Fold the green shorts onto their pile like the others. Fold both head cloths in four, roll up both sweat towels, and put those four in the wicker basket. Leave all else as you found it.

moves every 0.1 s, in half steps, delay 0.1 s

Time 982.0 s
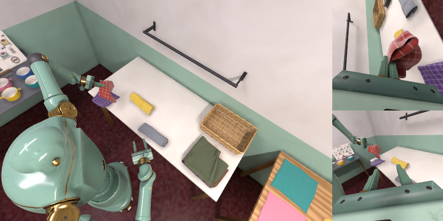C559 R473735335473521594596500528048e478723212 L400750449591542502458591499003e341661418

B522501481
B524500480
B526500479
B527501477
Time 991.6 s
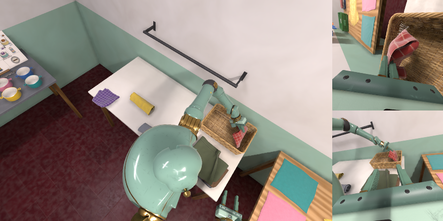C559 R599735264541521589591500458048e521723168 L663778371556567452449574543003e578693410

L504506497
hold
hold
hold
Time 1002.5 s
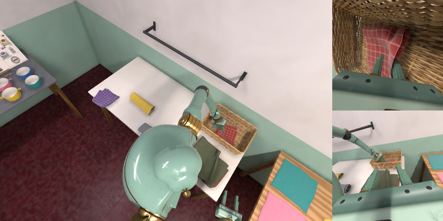C559 R598735264541521589591500458048e521723168 L637812388547579461440562550025e569709411

L489494508503500504500
L486492511504500504500
L485492512505500507503
L485490512505500507500
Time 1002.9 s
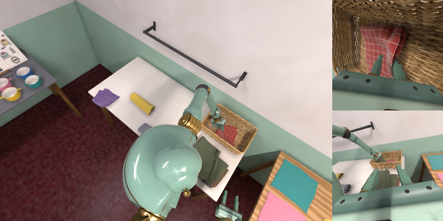C559 R598735264541520589591500458048e521723168 L634811390545582463438558553031e571704412

L485488512505500507500
L486486511505500507500
L487484509505500507500
L488482510505500507500
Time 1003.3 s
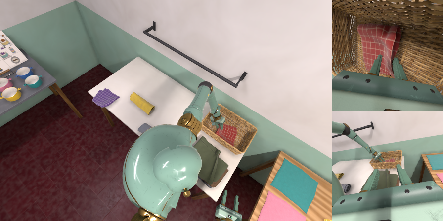C559 R598735264541520589591500458048e521723168 L631809393541585466435553554031e573699411

L489482508504502504503
L488480505504502504500
L489476508504500504500
L491476509504500504500
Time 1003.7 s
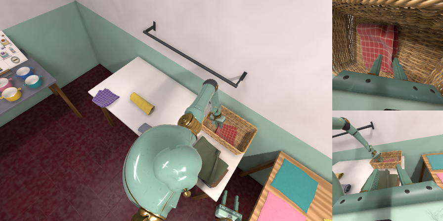C559 R598735264541521589591500458048e521723168 L629804394536588470433547557031e580688409

L492476507503500504500
L491476504501500503500
L494476504501500503500
L497476501
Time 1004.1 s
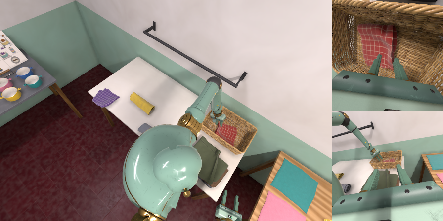C559 R598735264541520589591500458048e521723168 L627799396534589471432545558034e582682407

L497474501498500499500
L498474499497500496500e503476495
L497476501e500476496
L496476500498500499500e500478496
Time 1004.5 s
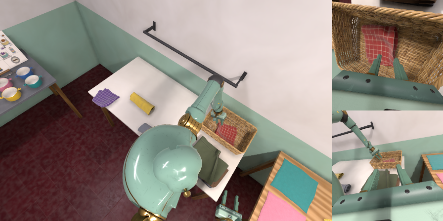C559 R598735264541520589591500458048e521723168 L627794396535589471432546557034e582676406

L498474499497500496500
L498474499
L498474499498500499503
L497476496496500498500
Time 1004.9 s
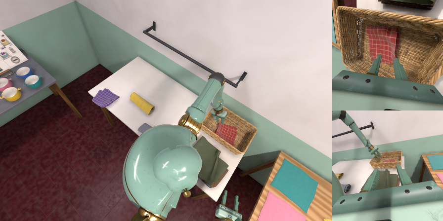C559 R598735264541520589591500458048e521723168 L626788396537588470433548557034e582671405

L497476496
L498480499499500497500
L498484499
L498488499498500499500
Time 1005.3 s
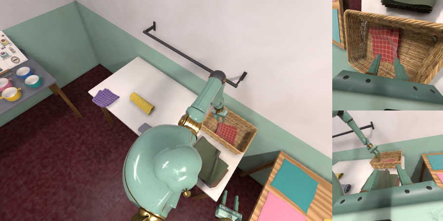C559 R598735264541520589591500458048e521723168 L626783395538587469434550556037e580667405

L498492499
hold
hold
hold
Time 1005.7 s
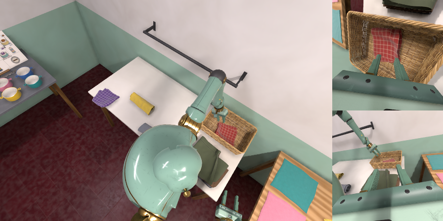C559 R598735264541521589591500458048e521723168 L626782395538587468434550556037e580666405

B499500501
B494501504
B487502508
B481502513
B474503518
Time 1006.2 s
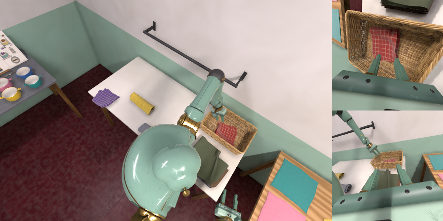C559 R597736267540520589591500459048e520723170 L623782398538587469433550555037e577666407

B468504522
B463504525
B457505529
B451506533
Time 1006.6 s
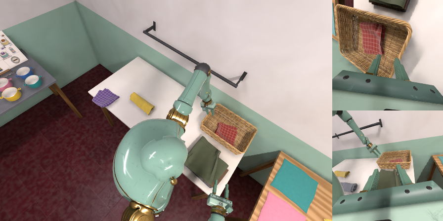C559 R584735282533521592594500466048e515723181 L600782415541587471429550550037e549666422

B446506537
B442506539
B439506541
B436506544
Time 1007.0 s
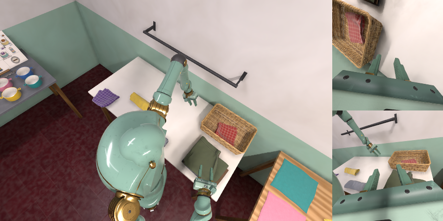C559 R563735304522521595597500477048e506723196 L563782438544587476424550541037e511666439

B433506546
B431506547
B429507547
B429507548
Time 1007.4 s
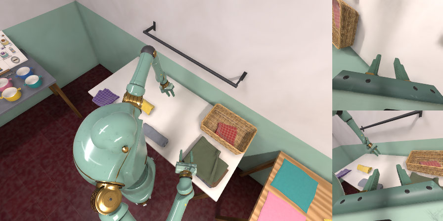C559 R534735326508521598600500492048e492723211 L515782459547587483419550530037e463666453

B429506548
B430506548
B431507547
B433507545
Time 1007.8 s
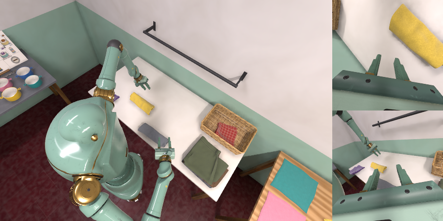C559 R500735345494521598600500506048e477723225 L462782473549587490415550517037e411666460

B436506543
B439506542
B442506539
B446506536
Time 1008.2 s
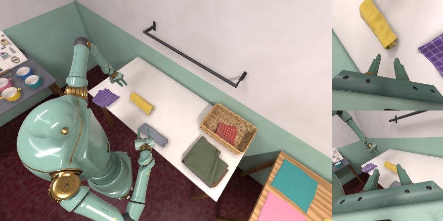C559 R468735357481521596598500520048e461723235 L414782479550587497414550506037e366666459

B451505533
B457505530
B462504526
B468504521
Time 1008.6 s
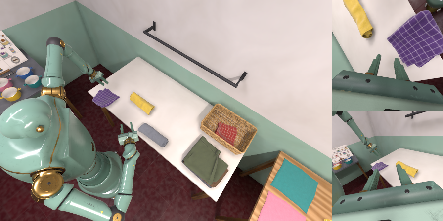C559 R446735363472521594596500528048e452723240 L381782480550586501414550498037e340666457

B474503517
B481502513
B488502509
B494501504
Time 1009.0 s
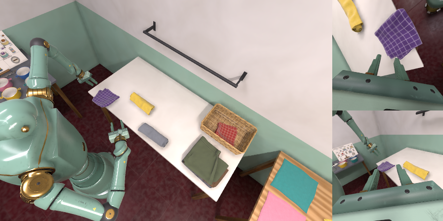C559 R431735366467521592594500534048e444723243 L359782478550586504414550493037e319666453

hold
hold
hold
hold
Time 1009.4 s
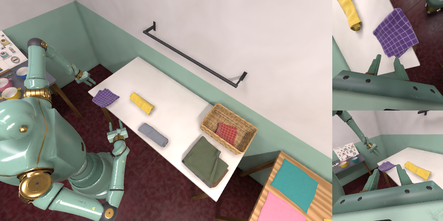C559 R431735366467520592594500534048e444723243 L358782478550587504414550493037e319666453

L497500496
L496500491501498498500
L490502484501496494500
L485504477502494492503
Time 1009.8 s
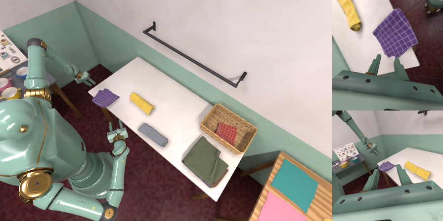C559 R431735366467521592594500534048e444723243 L358782478550586505414550493037e318666453

L480506469503494490500
L478508464501492489500
L480510461502490487500
L480510461502490487500
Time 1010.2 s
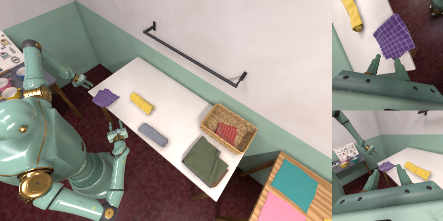C559 R430735366467520592594500534048e444723243 L354783471556582508418557489040e310668451

L481510461502492487500
L482512464502492487504
L483512467505490487500
L485512468505490487500
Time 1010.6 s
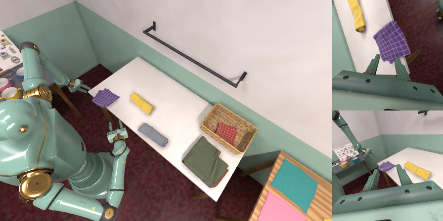C559 R431735366467520592594500534048e444723243 L349786462564576515426565484044e305673450

L488512471504492488500
L489512472502492487503
L490512475502490487500
L492514476504490488500
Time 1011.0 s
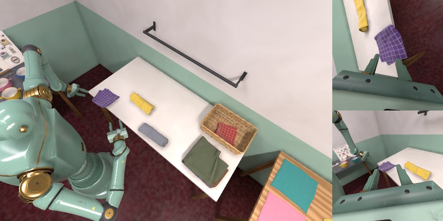C559 R431735366467521592594500534048e444723243 L346789456570569521434573480047e305680451

L494516477505490489500
L495516479505490489500
L497516480506490488500
L497518479506490488503
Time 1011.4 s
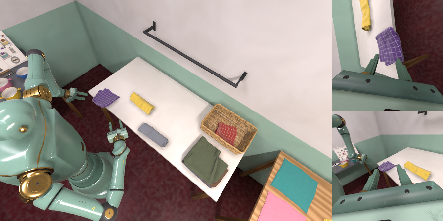C559 R431735366467521592594500534048e444723243 L345793451573561529443579478047e306689452

L497520479505490489500
L499520479505488489500
L499520479507488490500
L499520479507490490500
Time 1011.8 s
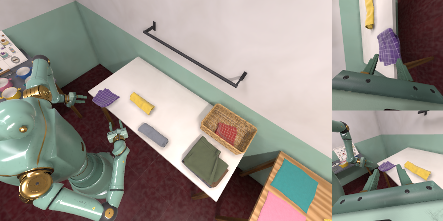C559 R431735366467521592594500534048e444723243 L345797446575553538452585477050e308702452

L503520481506490488500
L503522481506490488503
L504522484505490489500
L503522486505488489500
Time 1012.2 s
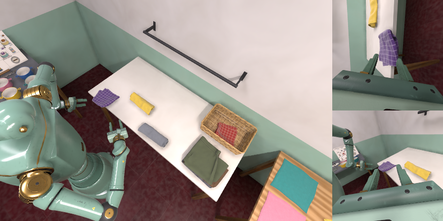C559 R431735366467521592594500534048e444723243 L345802442577545546461590478053e309714449

L505520487505488489500
L505520489505490489500
L506520492507490490500
L506520492507488490503
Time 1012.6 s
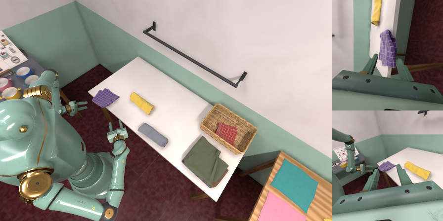C559 R431735366467521592594500534048e444723243 L346807440576536554471593479053e310725445

L505520494507488490500
L504520496509490491500
L504520496509490491500
L505520494508488493500
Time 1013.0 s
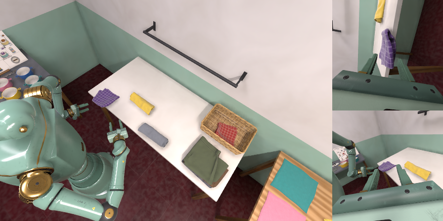C559 R431735366467521592594500534048e444723243 L347811438573527563479596483056e311734439

L505520494508488493500
L504520496509488491503
L504520496507488490500
L504518497506490492500
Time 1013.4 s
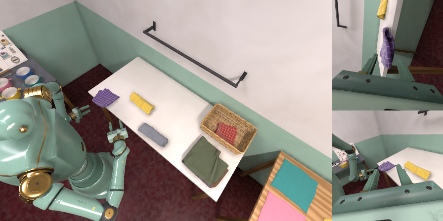C559 R431735366467521592594500534048e444723243 L349816437569517571488598488059e312743432

L502516496507492495500
L502512496504492496500
L501508498502494496500
L501504498501496498500
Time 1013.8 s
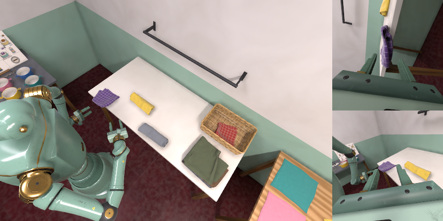C559 R431735366467521592594500534048e444723243 L349819437565511575493599491059e313747427

L501502498
hold
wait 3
L499500502
hold
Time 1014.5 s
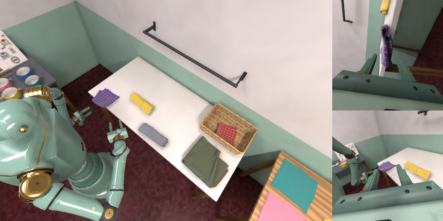C559 R431735366467521592594500534048e444723243 L349820437564511576493599492059e313748426

hold
hold
L501500503503500499500
L503502504503500499503
L505502507
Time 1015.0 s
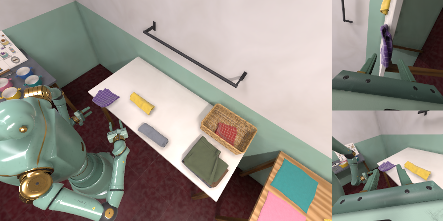C559 R431735366467521592594500534048e444723243 L349820437564510576494600493059e313748426

L509502513501500498500
L511504519504500497500
L514504521504500496500
L517504524504500496500
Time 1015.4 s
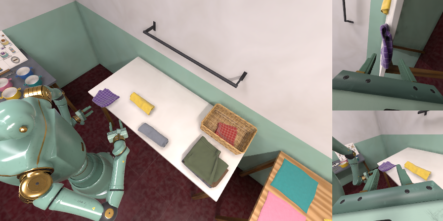C559 R431735366467521592594500534048e444723243 L351820440564508576495600494062e315749426

L517504524504500497503
L515502523504500497500e520504501
L515500523504500496500
L517500524
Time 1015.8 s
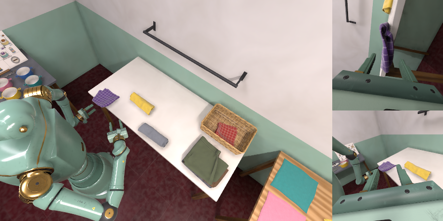C559 R431735366467521592594500534048e443722243 L355821446565502576498600498065e319750425

L518500522
L517500524
L518500522500500500500
L520500523
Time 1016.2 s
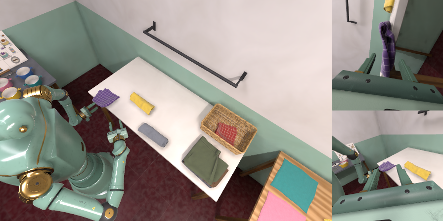C559 R431735366467521592594500534048e444723243 L359821451564501576499600499065e321750426

L520500523503500499500
L519500521
L517500520
L516498517
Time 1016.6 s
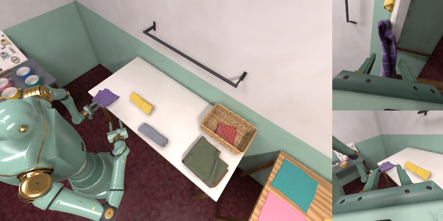C559 R431735366467521592594500534048e444723243 L363822456565500576500600500065e323750427

L513498513
L508500511
L504500506
L502498501
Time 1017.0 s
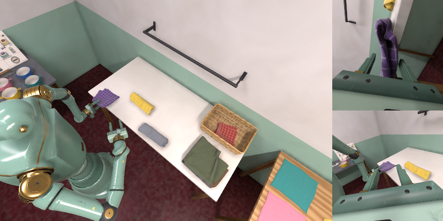C559 R431735366467521592594500534048e444723243 L366822459565500576500600500065e324750428

L499496497500500500495
L495494493
L491494491500500500496
L491494491
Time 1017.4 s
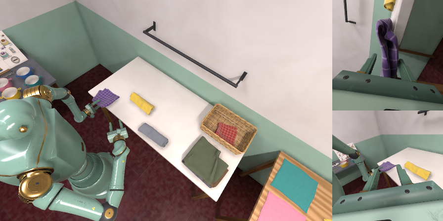C559 R431735366467520592594500534048e444723243 L366821458565500576500600500056e323749428

L491494491500500500493
L493494492
L496492494501500498492
L499490497
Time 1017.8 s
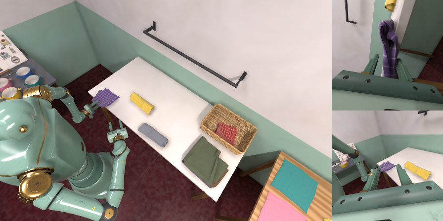C559 R431735366467520592594500534048e444723243 L364820457565500576500600500041e322748429

L500490500500500500494
L501492503
L502494501500500500497
L502494501
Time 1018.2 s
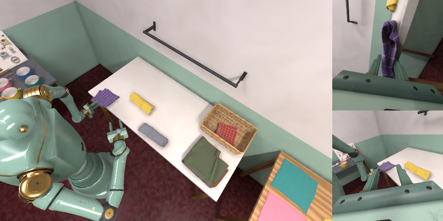C559 R431735366467520592594500534048e444723243 L364818457564500577500600500032e322747430

hold
L500498500
L500498500
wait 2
L500500500500500500492
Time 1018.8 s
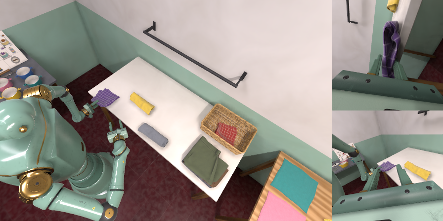C559 R431735366467521592594500534048e444723243 L364817457564500577500600500032e321746431

L499502502500500500490
L500502500500500500490
L500502500500500500490
hold
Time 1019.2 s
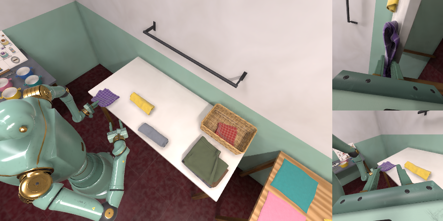C559 R431735366467521592594500534048e444723243 L364817457564500577500600500012e322747431

L500502500500500500496
L500502500
L500502500500500500495
L500502500
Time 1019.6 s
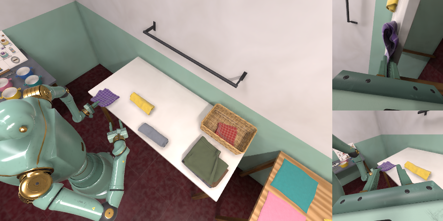C559 R431735366467521592594500534048e444723243 L365818457564500577500600500003e322747430

hold
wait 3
L500498500
L500494500e504494509
L500488500499500502500
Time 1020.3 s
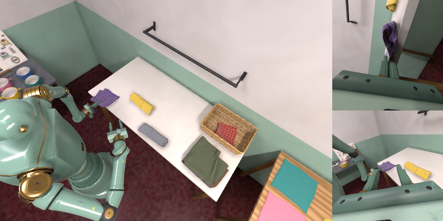C559 R430735366467520592594500534048e444723243 L365818457564500577500600500003e322747431

L501482503496500503500
L503476504496500503500
L503472504496500504500
L503470504496500504500
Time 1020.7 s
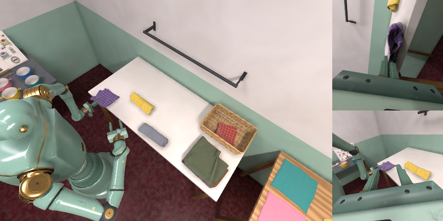C559 R430735366467520592594500534048e444723243 L365813458564505577497600496003e321741436

L503470504494500504500
L504472504494502504500
L505472507496502504500
L507472508495500506500
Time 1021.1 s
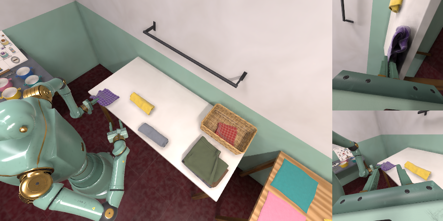C559 R431735366467520592594500534048e444723243 L366807459564511576493599492003e319733442

L507470508493500505500
L507472508493500505500
L509472509493500505500
L508472511493500505500
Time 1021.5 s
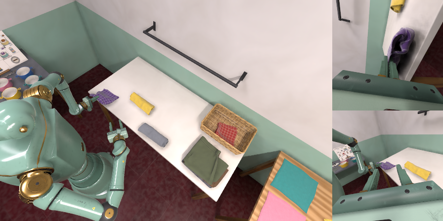C559 R431735366467520592594500534048e444723243 L367801460563517576489599487003e317727446

L508472511493500505500
L508472511496502504500
L508472511496502504500
L510474512494502504500
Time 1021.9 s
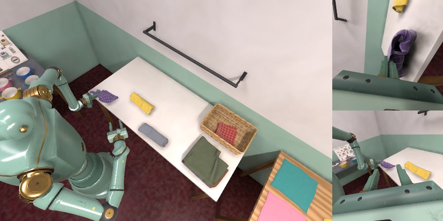C559 R431735366467520592594500534048e444723243 L369795463563523574485597483003e316719450

L510474512493504505500
L510474512495504506500
L510474512496502504500
L512474513494502504500
